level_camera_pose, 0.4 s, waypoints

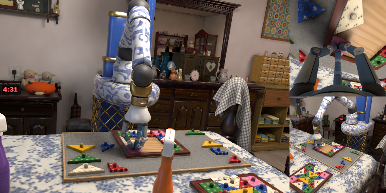R 0 345 827, 0 100 0, 97 0 23, 7, tips 0 -11 146, 11 6 146, -10 6 146. Base. Camera 388, 2 20 98, 99 -10 0
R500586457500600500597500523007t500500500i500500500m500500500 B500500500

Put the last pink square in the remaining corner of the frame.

R500586457500600500597500523009t500499500i501500500m499500500
